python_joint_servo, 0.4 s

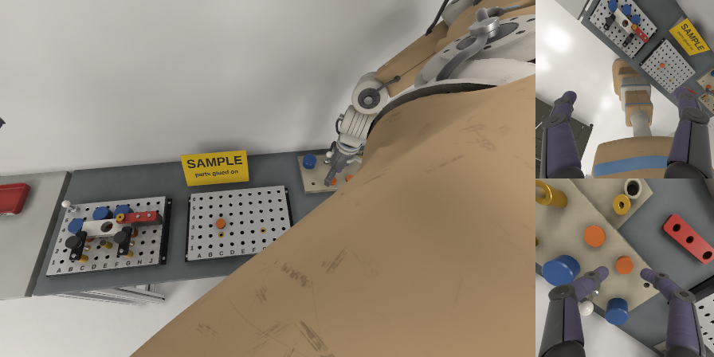R joints 48 80 -108 106 -33 -20 14, 160 -483 58, -1 0 -100, -4 100 0, 42, tips 0 -30 146, 0 29 146. L joints 147 -9 -136 75 -49 68 -94, 403 77 527, 0 0 -100, 0 -100 0, 126, tips 0 75 146, 0 -74 147. Torso joints 671. Base. Head -49 60. Camera 58 -54 723, 33 -37 -87, -75 -66 0
right.servo_j([0.846, 1.402, -1.885, 1.851, -0.576, -0.348, 0.241])
right.gripper.move(0.042)
right.move_thumb(0.000, -0.030, 0.146)
right.move_index(0.000, 0.029, 0.146)
left.servo_j([2.569, -0.162, -2.372, 1.301, -0.852, 1.190, -1.646])
left.gripper.move(0.126)
left.move_thumb(0.000, 0.075, 0.146)
left.move_index(0.000, -0.074, 0.147)
torso.move(0.671)
base.move(0.000, 0.000, 0.000)
head.move(-0.852, 1.049)

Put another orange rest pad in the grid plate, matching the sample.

right.servo_j([0.836, 1.390, -1.888, 1.836, -0.561, -0.348, 0.239])
right.move_thumb(0.000, -0.029, 0.146)
right.move_index(0.000, 0.029, 0.147)
left.servo_j([2.570, -0.163, -2.371, 1.301, -0.852, 1.190, -1.645])
